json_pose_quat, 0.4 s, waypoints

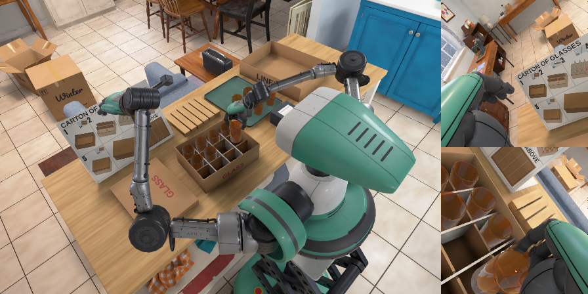R 491 -113 154, -1 0 -100, 91 42 -1, 33, tips 15 14 124, 15 79 125, 7 45 62, -10 43 56, -22 42 50. L 525 308 455, 27 4 -96, -95 -17 -27, 96, tips 15 12 123, 21 -106 124, 4 -106 125, -13 -107 122, -28 -104 102. Base. Camera -149 498 1029, 51 -41 -75, -67 -74 -5
{"right": {"position": [0.491, -0.113, 0.154], "rotation": [0.003, -0.539, -0.842, 0.005], "gripper": 0.033, "thumb": [0.015, 0.014, 0.124], "index": [0.015, 0.079, 0.125], "middle": [0.007, 0.045, 0.062], "ring": [-0.010, 0.043, 0.056], "little": [-0.022, 0.042, 0.050]}, "left": {"position": [0.525, 0.308, 0.455], "rotation": [0.104, -0.760, 0.636, -0.089], "gripper": 0.096, "thumb": [0.015, 0.012, 0.123], "index": [0.021, -0.106, 0.124], "middle": [0.004, -0.106, 0.125], "ring": [-0.013, -0.107, 0.122], "little": [-0.028, -0.104, 0.102]}, "base": [0.000, 0.000, 0.000]}

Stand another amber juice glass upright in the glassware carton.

{"right": {"position": [0.491, -0.112, 0.097], "rotation": [0.002, -0.539, -0.842, 0.003], "gripper": 0.018, "thumb": [0.016, 0.028, 0.123], "index": [0.017, 0.065, 0.124], "middle": [0.007, 0.044, 0.063]}, "left": {"position": [0.525, 0.308, 0.456], "rotation": [0.103, -0.760, 0.636, -0.089]}, "base": [0.000, 0.000, -0.001]}
